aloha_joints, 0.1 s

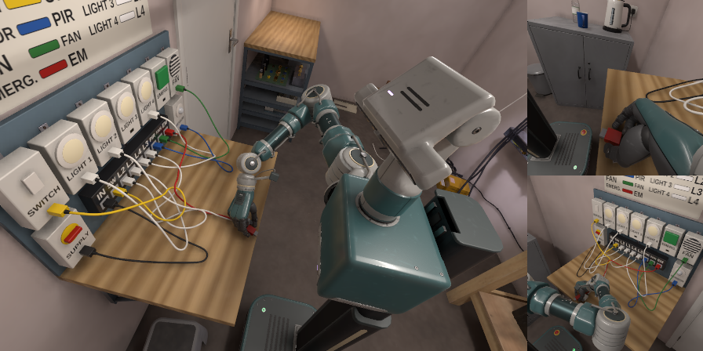R joints 96 77 -128 128 -62 42 141, 274 -148 18, -40 13 -91, 31 95 -1, 16, tips 15 25 124, 15 69 126, 6 44 74, -10 40 66, -22 39 59. Torso joints 701. Base. Camera 253 312 738, 3 -71 -71, -97 -19 15
[1.674, 1.347, -2.241, 2.226, -1.091, 0.732, 2.464, 0.17, 0.015, 0.025, 0.124, 0.015, 0.069, 0.126, 0.006, 0.044, 0.074, -0.010, 0.040, 0.066, -0.022, 0.039, 0.059, 0.701, 0.000, 0.000, 0.000]

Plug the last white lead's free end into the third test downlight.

[1.676, 1.348, -2.240, 2.226, -1.091, 0.734, 2.464, 0.17, 0.015, 0.026, 0.124, 0.015, 0.067, 0.126, 0.006, 0.044, 0.074, -0.010, 0.040, 0.066, -0.021, 0.039, 0.059, 0.701, 0.000, 0.000, 0.000]
